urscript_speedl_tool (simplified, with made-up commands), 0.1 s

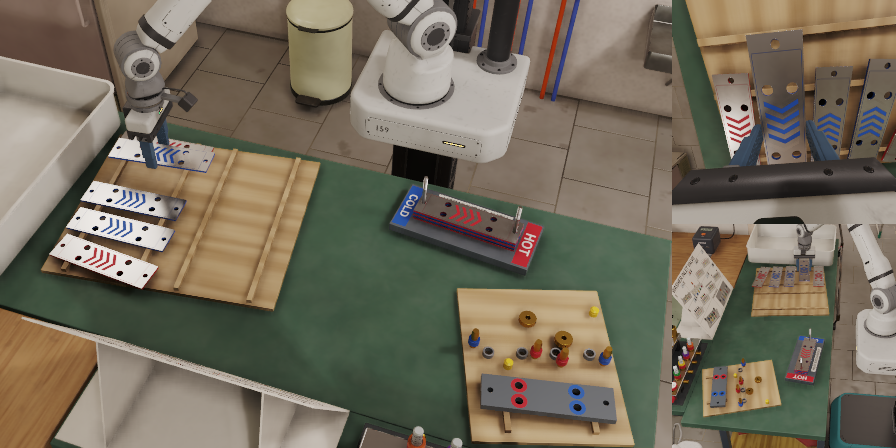R -350 1069 1178, -1 100 -1, -22 -1 -98, 54. Base. Camera 1156, 0 74 68, 100 0 0

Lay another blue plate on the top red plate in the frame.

speedl(in_tool([0.286, -0.007, -0.117, 0.05, 0.03, 0.11]), a=5)
rq_move(162)
set_base([0.000, 0.000, 0.00])
